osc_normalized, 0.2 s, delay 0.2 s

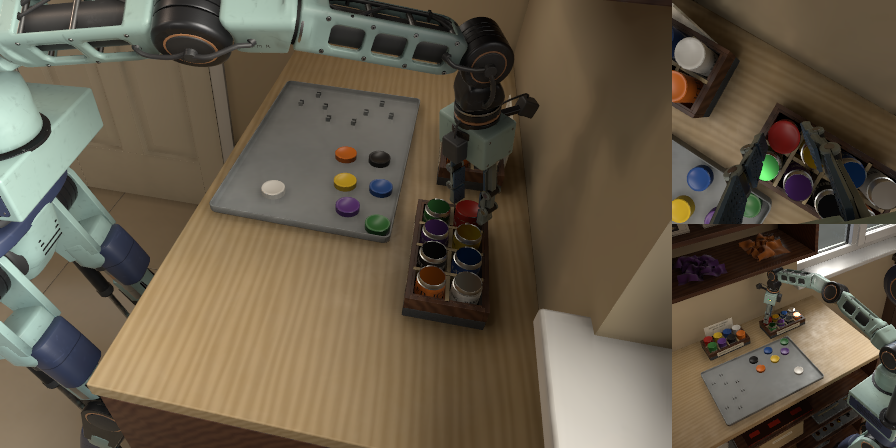R 776 75 89, 17 13 -98, 65 -76 1, 52. Base. Camera 613 -589 637, -7 72 -69, 99 12 3

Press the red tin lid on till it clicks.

[0.033, 0.024, 0.001, 0.014, -0.002, -0.001, 0.71, 0.000, 0.000, 0.000]
